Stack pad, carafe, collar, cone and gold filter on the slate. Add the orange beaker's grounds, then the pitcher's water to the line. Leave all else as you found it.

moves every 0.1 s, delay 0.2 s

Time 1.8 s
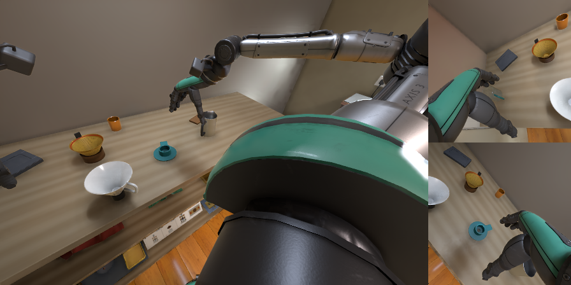C539 R485562360499600500413499550096t515488623i521606624m504606625r487607622l472604602e581501311 L411559296500600500586500450096t515512623i521394624m504394625r487393622l472396602e403529205 E439535

hold
B500498499
B501493497
B502486494
L501500502 B503479491
B503472487
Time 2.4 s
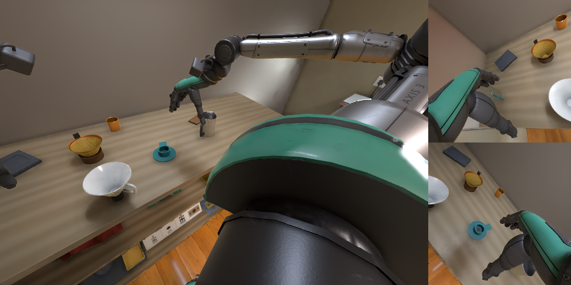C539 R485561361499600500414499550096t515488623i521606624m504606625r487607622l472604602e581502311 L411558297500600500586500449096t515512623i521394624m504394625r487393622l472396602e404530206 E439535

B504465484
B505458482
B505453480
B505449477
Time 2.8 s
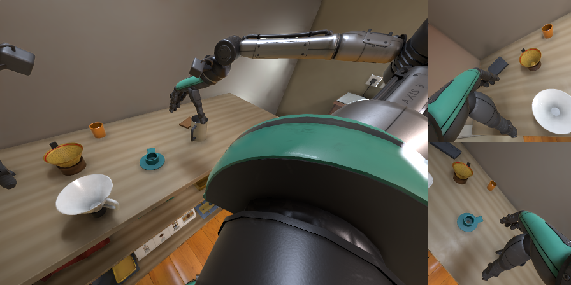C540 R487564363499600500413499550096t515488623i521606624m504606625r487607622l472604602e582504312 L413561298500600500587500450096t515512623i521394624m504394625r487393622l472396602e405532205 E439535

R501500501 B506445475
B507441474
B506437473
B506435472
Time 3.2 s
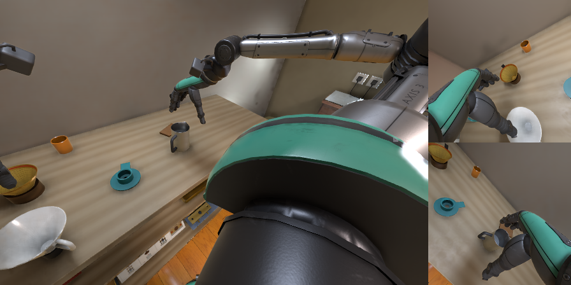C538 R487562362499600500413499549096t515488623i521606624m504606625r487607622l472604602e582502312 L413559297500600500587500451096t515512623i521394624m504394625r487393622l472396602e407530202 E439535

B507435471
B507435471
B506435471
B506436472
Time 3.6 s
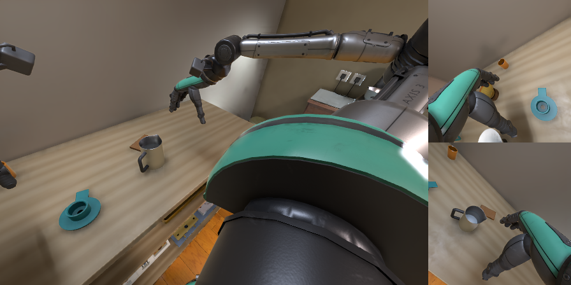C539 R487562361499600500413499549096t515488623i521606624m504606625r487607622l472604602e581501311 L413559297500600500587500451096t515512623i521394624m504394625r487393622l472396602e406529201 E439535

B507439473
B506442474
B506445476
B505450478
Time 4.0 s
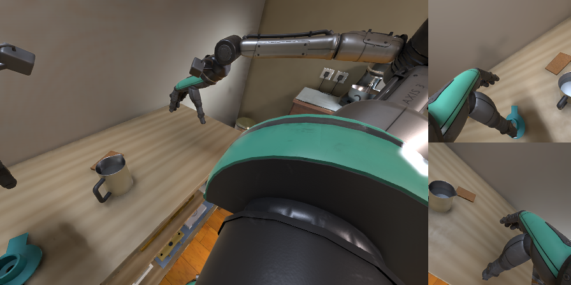C539 R487561364499600500413499549096t515488623i521606624m504606625r487607622l472604602e582500313 L414557299500600500587500451096t515512623i521394624m504394625r487393622l472396602e406528204 E439535

B505455480
B504461482
B504467485
B503474489
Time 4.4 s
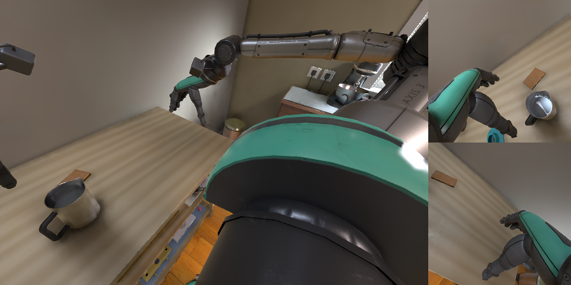C539 R488562362499600500413499549096t515488623i521606624m504606625r487607622l472604602e583502312 L414559298500600500587500450096t515512623i521394624m504394625r487393622l472396602e407530204 E439535

B503481492
B502488495
hold
hold
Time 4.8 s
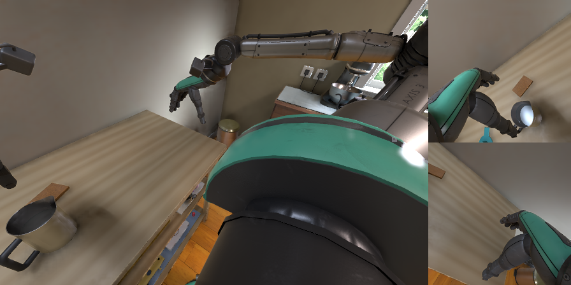C539 R483564358499600500413499549096t515488623i521606624m504606625r487607622l472604602e579504309 L410561293500600500587500451096t515512623i521394624m504394625r487393622l472396602e403532201 E439535

hold
hold
hold
hold
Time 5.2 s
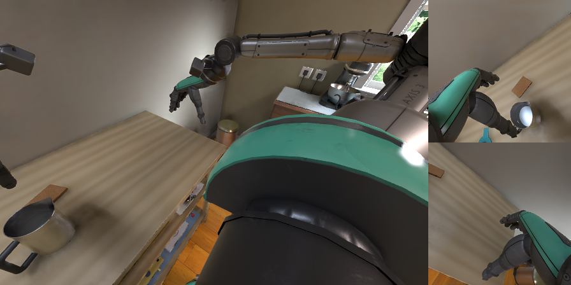C539 R483564357499600500413499549096t515488623i521606624m504606625r487607622l472604602e580504310 L409561292500600500587500451096t515512623i521394624m504394625r487393622l472396602e404532202 E439535

hold
hold
hold
E508500
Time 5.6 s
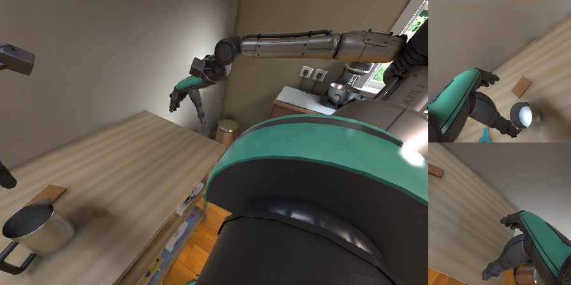C539 R483564357499600500413499549096t515488623i521606624m504606625r487607622l472604602e580504309 L409561292500600500587500451096t515512623i521394624m504394625r487393622l472396602e403532201 E439535

E529499
E559498
E593496
E624495
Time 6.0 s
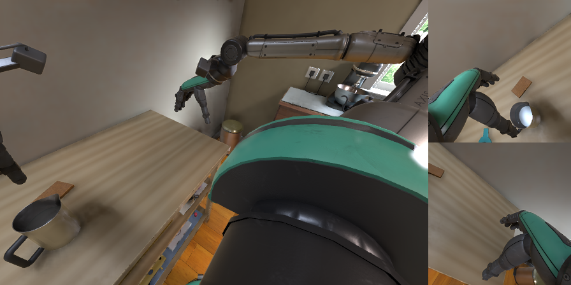C539 R487564358499600500414499551096t515488623i521606624m504606625r487607622l472604602e582504307 L411561295500600500586500448096t515512623i521394624m504394625r487393622l472396602e403532204 E442535

E647494
E660494
E661494
E651494
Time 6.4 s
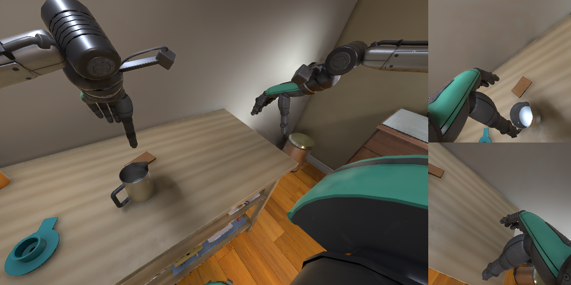C541 R545561352499600500444499583096t515488623i521606624m504606625r487607622l472604602e610501265 L450558326500600500556500417096t515512623i521394624m504394625r487393622l472396602e404529248 E470534

E631495
E603496
E567498
hold
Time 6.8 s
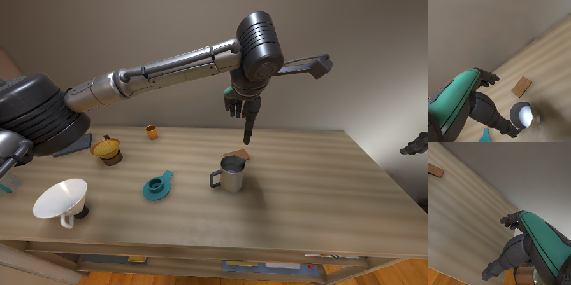C541 R613563300500600501506499600096t515488623i521606624m504606625r487607622l472604602e612503192 L522560337500600500494500400096t515512623i521394624m504394625r487393622l472396602e438531302 E505533

hold
hold
hold
hold
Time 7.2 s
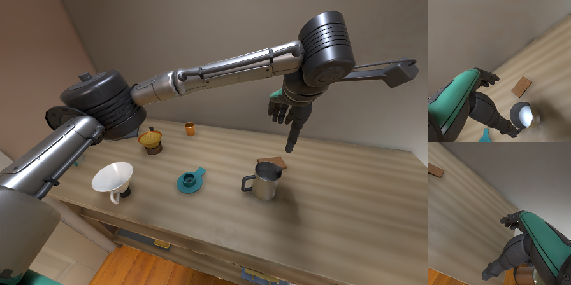C540 R622560270500600501526499597096t515488623i521606624m504606625r487607622l472604602e599500164 L540557325500600500474500403096t515512623i521394624m504394625r487393622l472396602e451528308 E515533

hold
L501503503500499500500t500499500i500501500m500501500r500501500l500501500
L502507506500498500500t500494501i500506501m500507500r500507500l500505503
L505514512500496500500t500491501i500508501m500512500r500512500l500508504
L507520517500493500500t500492501i500507501m500505500r500505500
L510526523500491500500t500495500i500505500m500505500r500505500l500501501
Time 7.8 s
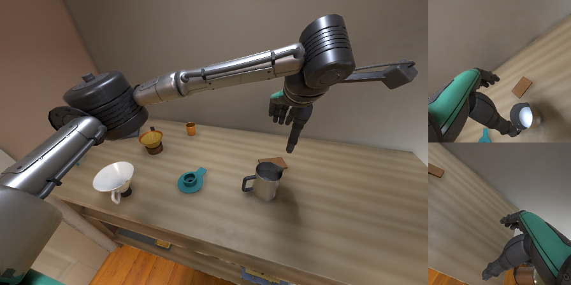C540 R622560270500600501526499597096t515488623i521606624m504606625r487607622l472604602e599500164 L541559326500600500475500403096t515510624i521397625m504396625r488396622l472397603e452529309 E515533

L511531527501490500500t500493501i500504501m500502500l500501501
L512535529501489500500t500499500i500501500r500502500
L512537530501488500500m500501500
L512539529500489499500i500500499e522513494
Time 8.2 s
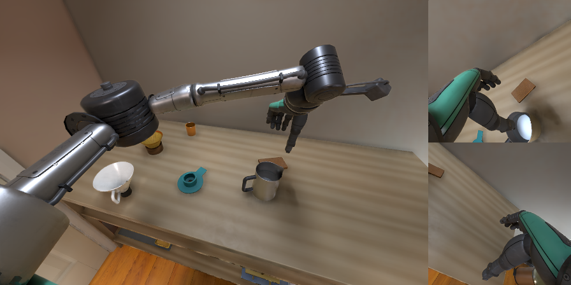C540 R622560270500600501526499597096t515488623i521606624m504606625r487607622l472604602e599500164 L545569335500600499486499401081t515500624i521405626m504405625r488405622l472402606e457533308 E515533

L511541526500490499500
L509541521501492499500
L507541517501493500500
L505536513501495500500
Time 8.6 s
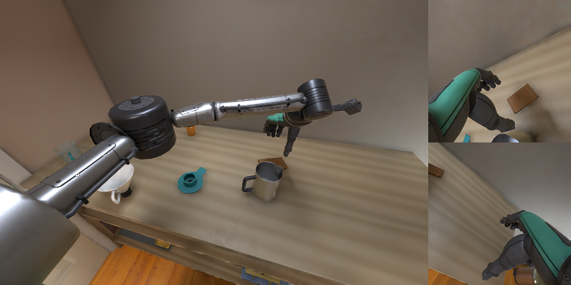C539 R622560270500600501526499597096t515488623i521606624m504606625r487607622l472604602e599500164 L550584346500600499501499400080t515501624i521406625m504405625r488405622l472404607e466539306 E515533

L503530509
L502522505501498499500
L502515503
hold
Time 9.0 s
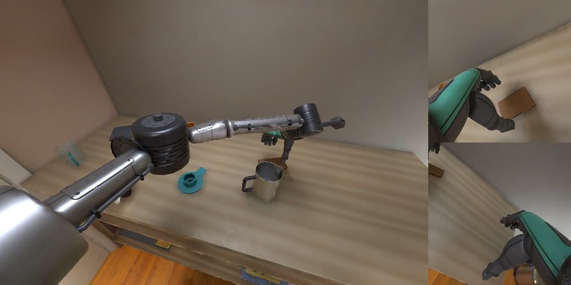C539 R622561270500600501526499597096t515488623i521606624m504606625r487607622l472604602e599500164 L552600352500600499509499400080t515501624i521406625m504405625r488405622l472404607e472546303 E515533

L500502500
hold
hold
L500503500
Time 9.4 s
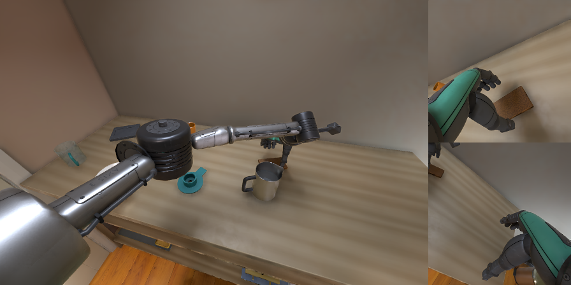C539 R622561270500600501526499597096t515488623i521606624m504606625r487607622l472604602e599500164 L552604353500600500510500400080t515501624i521406625m504405625r488405622l472404607e473548302 E515533

L500507501t500497500i500503500m500503500r500503500
L500513501m500501500r500504500l500503501
L499517500500499501500t500491501i500506501m500502500e503504498
L499519500t500499500i500502500l500501501
L500518500500500500500t500495500i500504500m500502500r500506500l501505502
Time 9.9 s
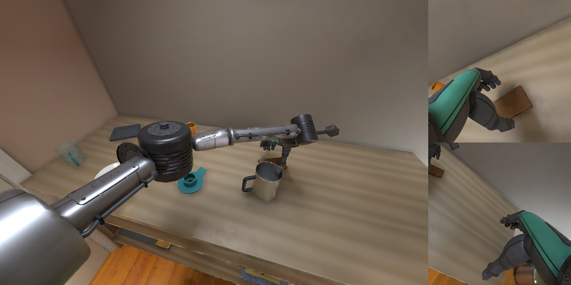C539 R622561270500600501526499597096t515488623i521606624m504606625r487607622l472604602e599500164 L552606353500600500510500400076t515499624i521408625m504407625r488407622l472405607e473549301 E515533

L500514500t499501499i500501500m500502500r500502500l501507502
L500510500t500497500i500505500m500505500r500505500l500505501
Lt500496500m500505500r500504500l500503500
Lm500505500
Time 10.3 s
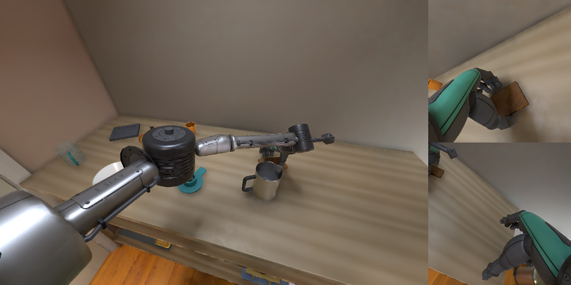C540 R622560270500600501526499597096t515488623i521606624m504606625r487607622l472604602e599500164 L552613353500600500510500401068t515494625i521412625m504409625r488412622l473411609e474551300 E515533

L500500500t500499500m500501500
Lt500494500i500504500m500502500r500505500l500504500
Lt500496500i500505500m500505500
Li500505500r500505500l500504500
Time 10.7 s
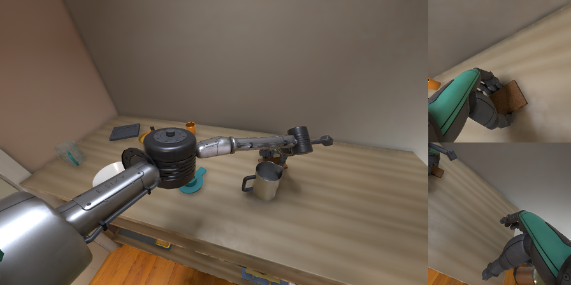C540 R622560270500600501526499597096t515488623i521606624m504606625r487607622l472604602e599500164 L552615353500600500510500401060t515491625i521416625m504414625r488416622l473415609e475552300 E515533

Lt500501500i500499500m500505500r499500500l500504500
Li500499500m500505500r500499500l500504500
Lm500505500l500504500
Lt500494500i500503500m500501500r500501500l500501500
Lt500486499i500507500
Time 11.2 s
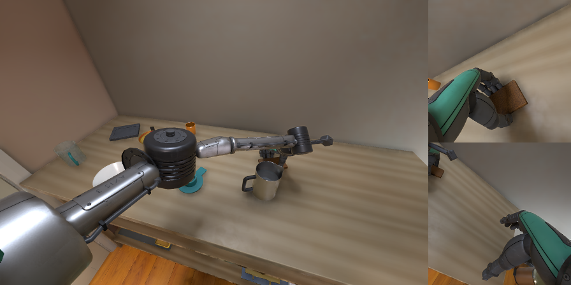C540 R622560270500600501526499597096t515488623i521606624m504606625r487607622l472604602e599500164 L552615353500600500510500401057t515491625i521418625m504420625r487419622l473422609e475552300 E515533

Lt501481498i500509499m500502499r500502500
Lt501484498m500504499r500502500
Lt501483498i500510499m500507499l500502500
Lt500484498r500503500
Ll500501500
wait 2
L500497500
L500495499
L500490500
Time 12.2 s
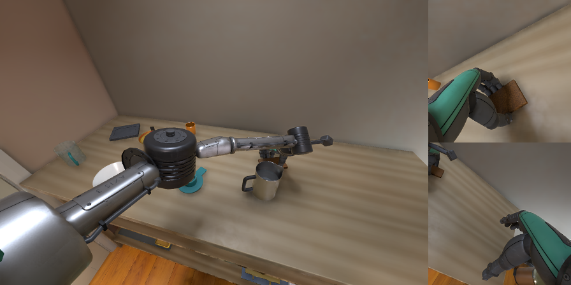C540 R622560270500600501526499597096t515488623i521606624m504606625r487607622l472604602e599500164 L552615353500600500510500401053t516488625i521420625m504420625r487420622l473424609e475552300 E515533

L499487500
L498480501
L496476501
L493470502
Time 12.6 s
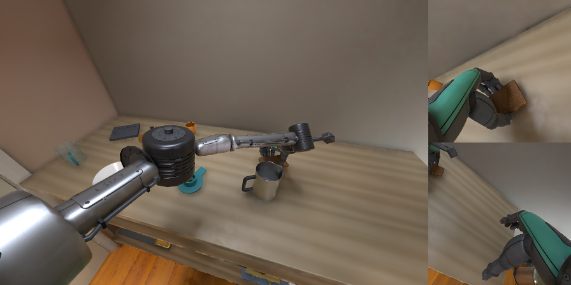C540 R622560270500600501526499597096t515488623i521606624m504606625r487607622l472604602e599500164 L552611353500600500510500401053t516488625i521420625m504420625r487420622l473424609e474551301 E515533

L491468502e489483508
L489469502
L490473502
L492480502
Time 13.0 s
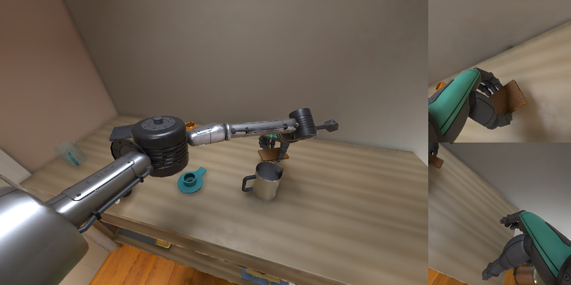C540 R622560270500600501526499597096t515488623i521606624m504606625r487607622l472604602e599500164 L550600354500600500510500401053t516488625i521420625m504420625r487420622l473424609e470546303 E515533

L494486502
L497493501
hold
hold
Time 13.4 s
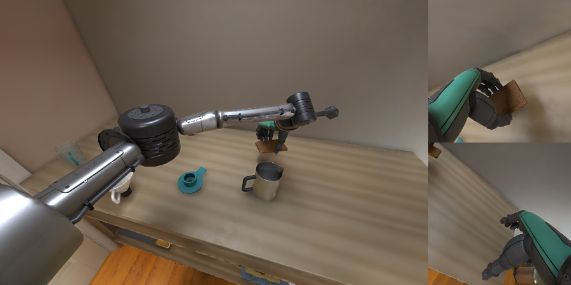C540 R622560270500600501526499597096t515488623i521606624m504606625r487607622l472604602e599500164 L546592355500600500510500401053t516488625i521420625m504420625r487420622l473424609e466542305 E515533

B500501500
B500507500
B500519501
B499534502
B499547503
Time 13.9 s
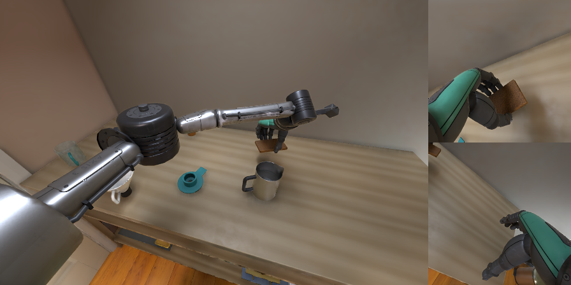C540 R621561270500600501526499597096t515488623i521606624m504606625r487607622l472604602e598500164 L546591355500600500510500401053t516488625i521420625m504420625r487420622l473424609e465542305 E515533

B499556503
B499559503
B498558503
B498553502
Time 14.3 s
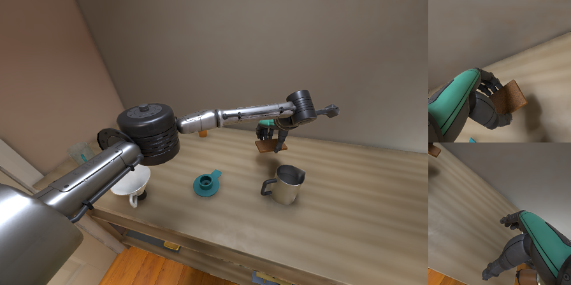C539 R616563278500600501526499597096t515488623i521606624m504606625r487607622l472604602e593503172 L540594362500600500511500401053t516488625i521420625m504420625r487420622l473424609e460545313 E516533

B499545502
B500533502
B500518501
hold
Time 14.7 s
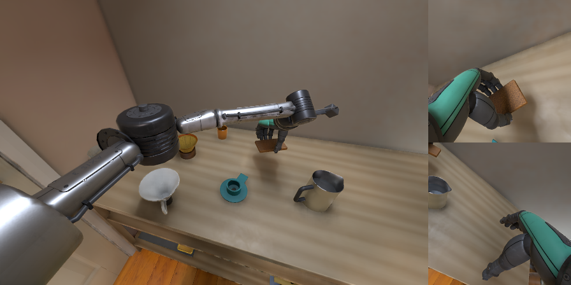C540 R623562271500600501527499596096t515488623i521606624m504606625r487607622l472604602e600503165 L548593356500600500509500400053t516488625i521420625m504420625r487420622l473424609e468544308 E515533

hold
hold
hold
hold
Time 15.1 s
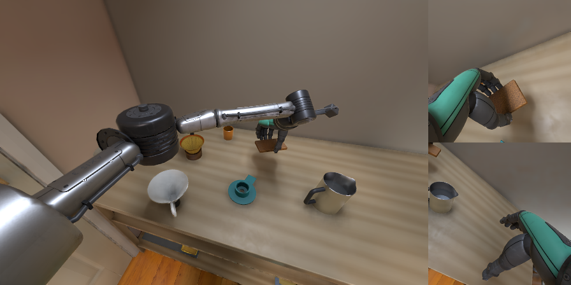C540 R625564271500600501528499596096t515488623i521606624m504606625r487607622l472604602e600504166 L551595357500600500508500400053t516488625i521420625m504420625r487420622l473424609e471545310 E515533

hold
hold
hold
hold
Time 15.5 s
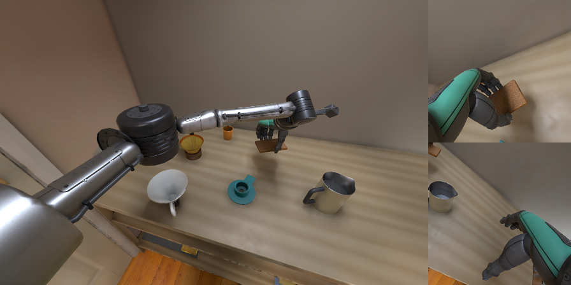C540 R625564271500600501528499596096t515488623i521606624m504606625r487607622l472604602e600504166 L551595358500600500508500400053t516488625i521420625m504420625r487420622l473424609e470546310 E515533

hold
L499497500
L499494500
L500489500
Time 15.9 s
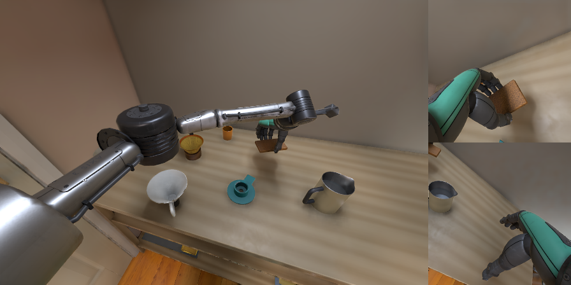C540 R623561274500600501526499597096t515488623i521606624m504606625r487607622l472604602e600501168 L547592359500600500511500401053t516488625i521420625m504420625r487420622l473424609e467542309 E515533

L499485501
L493482503
L485482506
L475485510500499500500
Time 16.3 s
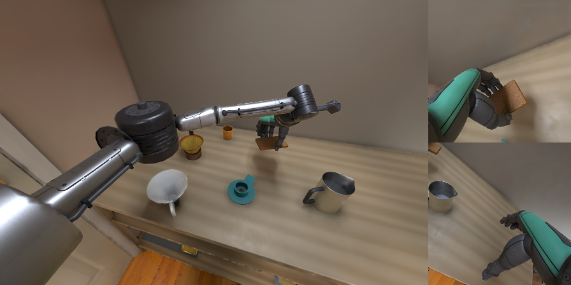C540 R625564271500600501528499596096t515488623i521606624m504606625r487607622l472604602e599504166 L551591358500600500508500400053t516488625i521420625m504420625r487420622l473424609e470544310 E515533

L466490514
L457495518500499500500e462497507
L450499520500499500500e457498506
L446501522499498500500e455500503
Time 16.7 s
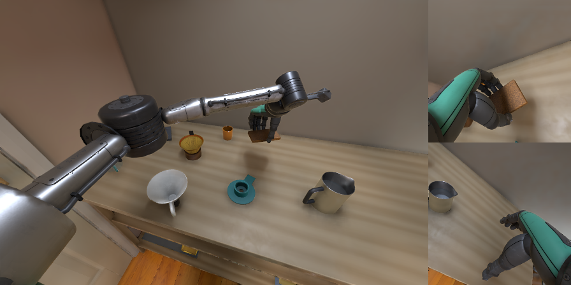C540 R625564271500600501528499596096t515488623i521606624m504606625r487607622l472604602e599504166 L542585362500600500509500400053t516488625i521420625m504420625r487420622l473424609e461542313 E515533

L444502523e456502500
L445502523500498500500e457501497
L444502523
L445503522500498501500
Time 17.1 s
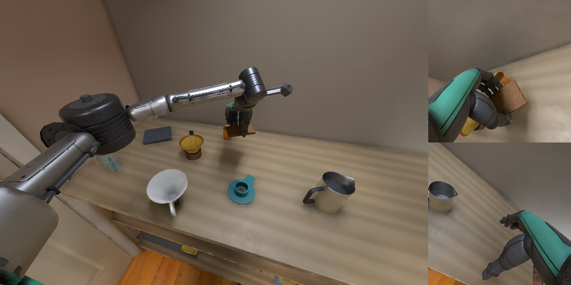C540 R625564271500600501528499596096t515488623i521606624m504606625r487607622l472604602e599504166 L521585371500600500511500401053t516488625i521420625m504420625r487420622l473424609e444542314 E515533

L444501523
L445501523500499500500
L444502523500498500500e469499490
L445503522e473499490
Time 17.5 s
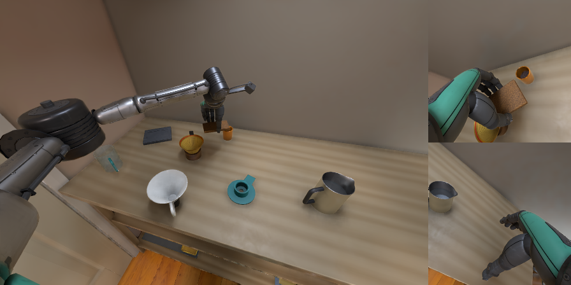C540 R625564271500600501528499596096t515488623i521606624m504606625r487607622l472604602e600504166 L499586380500600500513500401053t516488625i521420625m504420625r487420622l473424609e428543312 E515533

L445503523500498500500e476500490
L446506523e479502490
L446510522500498500500e481502490
L447514522e484503491
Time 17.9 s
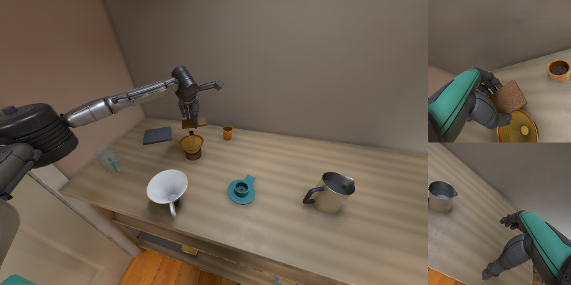C540 R625564271500600501528499596096t515488623i521606624m504606625r487607622l472604602e600504166 L476587390500600500515500401053t516488625i521420625m504420625r487420622l473424609e416543308 E515533

L448519521t499483498i499509499r501503499e488505493
L449522521500499500500
L450524520500498500500
L453525519501498500500
